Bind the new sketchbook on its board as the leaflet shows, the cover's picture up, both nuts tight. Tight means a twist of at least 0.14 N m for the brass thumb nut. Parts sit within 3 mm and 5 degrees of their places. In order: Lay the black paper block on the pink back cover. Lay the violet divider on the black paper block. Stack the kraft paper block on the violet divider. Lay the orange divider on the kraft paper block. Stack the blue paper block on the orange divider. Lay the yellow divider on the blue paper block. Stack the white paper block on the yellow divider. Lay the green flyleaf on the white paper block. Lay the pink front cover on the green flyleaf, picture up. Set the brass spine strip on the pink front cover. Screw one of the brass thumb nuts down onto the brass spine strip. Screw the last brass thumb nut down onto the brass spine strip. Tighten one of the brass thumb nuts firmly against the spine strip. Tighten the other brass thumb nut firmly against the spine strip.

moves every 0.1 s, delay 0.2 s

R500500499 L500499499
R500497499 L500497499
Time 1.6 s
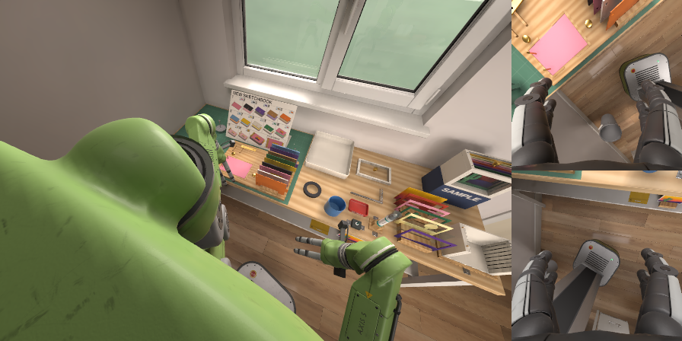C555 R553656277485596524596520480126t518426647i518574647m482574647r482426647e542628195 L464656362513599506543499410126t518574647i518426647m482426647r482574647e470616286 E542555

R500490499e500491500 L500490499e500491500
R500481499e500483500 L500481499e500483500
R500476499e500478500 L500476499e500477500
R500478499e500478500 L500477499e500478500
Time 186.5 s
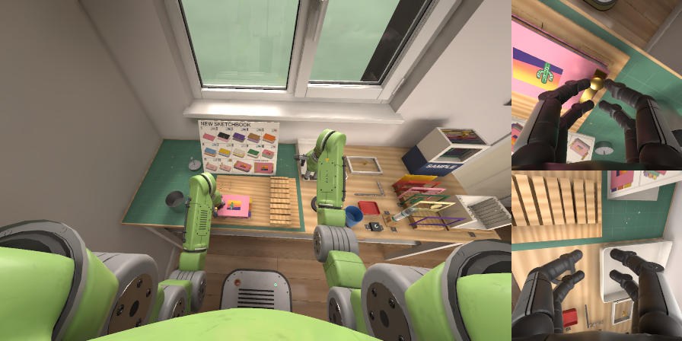C555 R560662364497597526506475597039t519472647i518528647m482528647r482472647e554625275 L450692333494599513408499460017t519516646i518484647m482494643r482506643e452646250 E502555

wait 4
L500500499500507500500t500488495i500518493m500506497r500494497
L502500499500517500500t500489496i500515494m500504498r500496498
L504500499500532500500t500491497i500514495m500502499r500498499
L505500499500544500500i500512496m500501500r500499500
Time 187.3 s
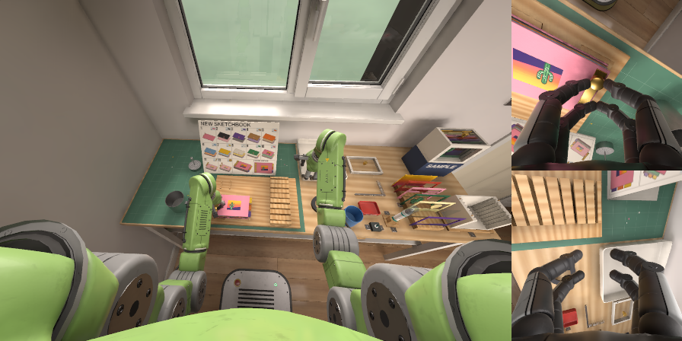C555 R560662364497597526506475597039t519472647i518528647m482528647r482472647e554625275 L451692333494599513407499463016t519516646i518484647m482494643r482506643e452646250 E502555

L506500498500552500500t500492497i500511496m500501500r500499500
L507500497501555500500m500500501r500500501
L507500496500557500500t500493498i500511496
L506500494500557500500
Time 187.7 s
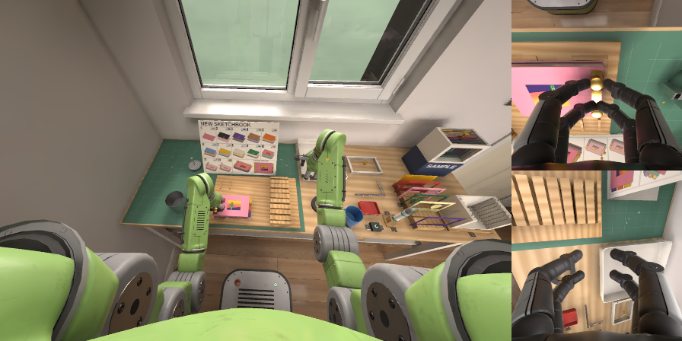C555 R560662364497597526506475597039t519472647i518528647m482528647r482472647e554625275 L453692333503599513404499528017t519516646i518483647m482493644r482507644e451646249 E502555

L504500493500557500500t499493498i500510497
L503500493500555500500m500500499r500500499
L502500493500550500500e499500508
L501500494500542500500e499500507
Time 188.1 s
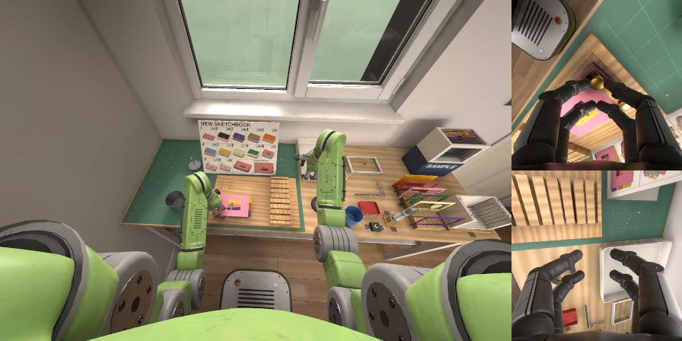C555 R560662364497597526506475597039t519472647i518528647m482528647r482472647e554625275 L456692331511599508445499583017t519517647i518484647m482493644r482507644e451645250 E502555

L500500495500527499500t500494498e500500505
L499500497500514500500
L499500498500506500500
Li500509497m500500501r500500501
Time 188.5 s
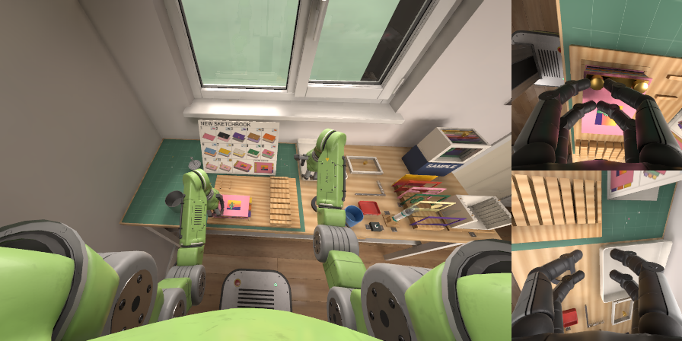C555 R560662364497597526506475597039t519472647i518528647m482528647r482472647e554625275 L457691329514599501499500600017t518517647i518483647m482492643r482508643e451645253 E502555

hold
hold
L500500499500506500500t500489496i500516494m500506497r500494497
L499500498500513500500t500483492i500524489m500514492r500486492
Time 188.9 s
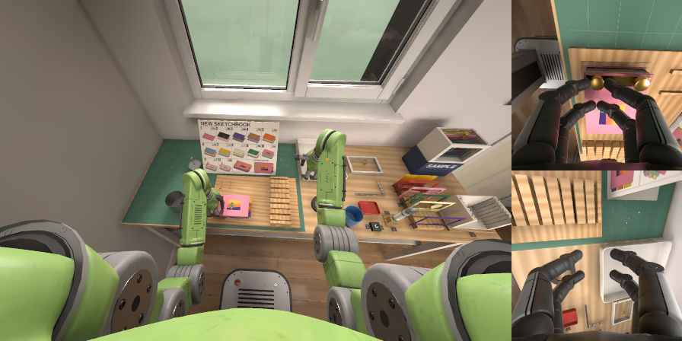C555 R560662364497597526506475597039t519472647i518528647m482528647r482472647e554625275 L456691329514599500505500600017t519517647i518484647m482492644r482508644e451644253 E502555

L499500496500524500500t500480492i500528487m500517491r500483491
L498500495500531500500t500481491i500528486
L498500495500528500500
L498500497500520500500
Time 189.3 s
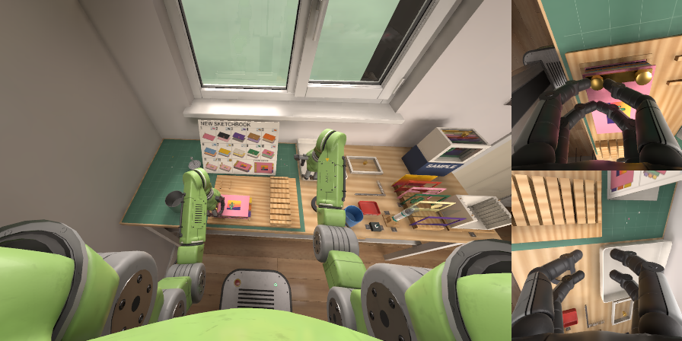C555 R560662364497597526506475597039t519472647i518528647m482528647r482472647e554625275 L456691328513599496528500596016t519516646i518484647m482495643r482505643e451644254 E502555

L499500498500511500500
hold
hold
L499500499500506500500
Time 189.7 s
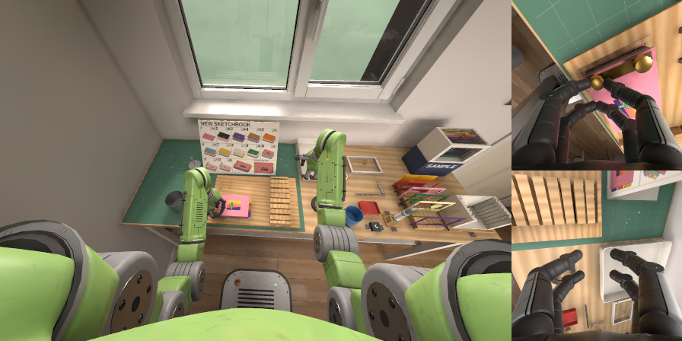C555 R560662364497597526506475597039t519472647i518528647m482528647r482472647e554625275 L456691327512599493551500586016t519516646i518484647m482495643r482505643e451643255 E502555

L498500498500514500500
L497500497500524500500
L496500496500530500500
L497500497500528500500
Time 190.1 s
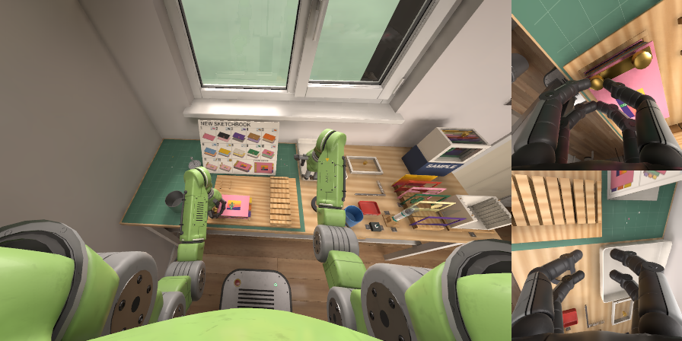C555 R560662364497597526506475597039t519472647i518528647m482528647r482472647e554625275 L455691326511599491565500576016t519516646i518484647m482495643r482505643e451642256 E502555

L497500498500521500500
L498500498500511500500
hold
L499500499500501500500
